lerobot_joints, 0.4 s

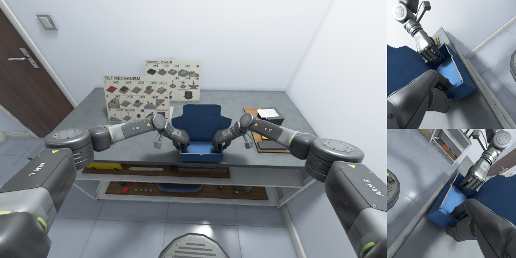R joints 70 24 -93 51 -60 53 97, 556 -109 809, 9 0 -100, -3 100 0, 8, tips 15 35 125, 21 58 125, 4 58 125, -12 58 122, -28 57 110. L joints 70 27 -95 61 -65 44 110, 544 98 809, 9 0 -100, -9 100 -1, 7, tips 15 -35 125, 21 -55 126, 4 -57 125, -12 -57 122, -28 -56 110. Torso joints 347. Base. Head 4 45. Camera 80 5 1441, 70 4 -72, 6 -100 0
{"right_j1.pos": 69.6, "right_j2.pos": 23.6, "right_j3.pos": -93.0, "right_j4.pos": 51.2, "right_j5.pos": -59.6, "right_j6.pos": 52.7, "right_j7.pos": 96.9, "right_grip.pos": 8, "right_thumb_x.pos": 14.9, "right_thumb_y.pos": 35.2, "right_thumb_z.pos": 124.7, "right_index_x.pos": 21.3, "right_index_y.pos": 57.6, "right_index_z.pos": 125.4, "right_middle_x.pos": 4.1, "right_middle_y.pos": 57.7, "right_middle_z.pos": 125.5, "right_ring_x.pos": -12.3, "right_ring_y.pos": 58.0, "right_ring_z.pos": 121.6, "right_little_x.pos": -28.2, "right_little_y.pos": 57.1, "right_little_z.pos": 109.9, "left_j1.pos": 69.6, "left_j2.pos": 27.2, "left_j3.pos": -94.7, "left_j4.pos": 61.3, "left_j5.pos": -64.8, "left_j6.pos": 44.3, "left_j7.pos": 110.0, "left_grip.pos": 7, "left_thumb_x.pos": 15.1, "left_thumb_y.pos": -34.6, "left_thumb_z.pos": 124.7, "left_index_x.pos": 21.2, "left_index_y.pos": -55.2, "left_index_z.pos": 125.8, "left_middle_x.pos": 4.0, "left_middle_y.pos": -57.2, "left_middle_z.pos": 125.1, "left_ring_x.pos": -12.5, "left_ring_y.pos": -57.2, "left_ring_z.pos": 121.9, "left_little_x.pos": -28.1, "left_little_y.pos": -56.4, "left_little_z.pos": 109.8, "t1.pos": 347.0, "forward.pos": 0.0, "left.pos": 0.0, "turn_left.pos": 0.0, "pan.pos": 3.6, "tilt.pos": 45.1}

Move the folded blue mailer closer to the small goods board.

{"right_j1.pos": 70.2, "right_j2.pos": 24.2, "right_j3.pos": -93.1, "right_j4.pos": 52.3, "right_j5.pos": -59.7, "right_j6.pos": 52.8, "right_j7.pos": 97.8, "right_grip.pos": 0, "right_thumb_x.pos": 16.9, "right_thumb_y.pos": 52.1, "right_thumb_z.pos": 117.6, "right_index_x.pos": 20.1, "right_index_y.pos": 45.8, "right_index_z.pos": 121.6, "right_middle_x.pos": 4.1, "right_middle_y.pos": 55.2, "right_middle_z.pos": 123.3, "right_ring_x.pos": -12.2, "right_ring_y.pos": 55.2, "right_ring_z.pos": 121.3, "right_little_x.pos": -27.1, "right_little_y.pos": 54.8, "right_little_z.pos": 108.9, "left_j1.pos": 70.4, "left_j2.pos": 27.6, "left_j3.pos": -94.9, "left_j4.pos": 62.0, "left_j5.pos": -65.0, "left_j6.pos": 44.5, "left_j7.pos": 111.0, "left_grip.pos": 0, "left_thumb_x.pos": 17.0, "left_thumb_y.pos": -53.3, "left_thumb_z.pos": 117.7, "left_index_x.pos": 20.4, "left_index_y.pos": -45.4, "left_index_z.pos": 121.9, "left_middle_x.pos": 3.9, "left_middle_y.pos": -53.0, "left_middle_z.pos": 123.5, "left_ring_x.pos": -12.6, "left_ring_y.pos": -53.7, "left_ring_z.pos": 121.1, "left_little_x.pos": -27.3, "left_little_y.pos": -53.9, "left_little_z.pos": 109.1, "t1.pos": 347.0, "forward.pos": 0.0, "left.pos": 0.0, "turn_left.pos": 0.0, "pan.pos": 3.6, "tilt.pos": 45.1}
